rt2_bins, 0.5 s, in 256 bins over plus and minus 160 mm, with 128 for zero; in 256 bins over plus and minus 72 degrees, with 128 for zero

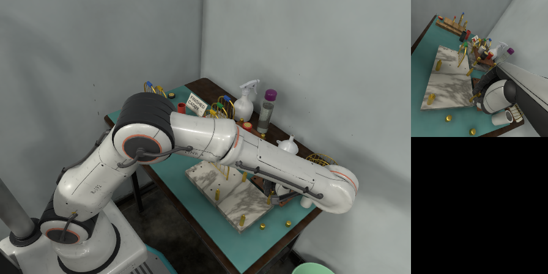R 563 -250 92, 4 10 -99, 54 84 10, 1, tips 22 54 176, 34 78 178, 9 75 178, -14 61 79, -31 59 72. Base. Camera 44 -465 808, 51 52 -69, 75 -66 5

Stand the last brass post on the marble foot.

0 128 127 122 128 128 128 255 127 125 129 129 130 129 128 128 128 128 128 128 128 128 128 128 128 128
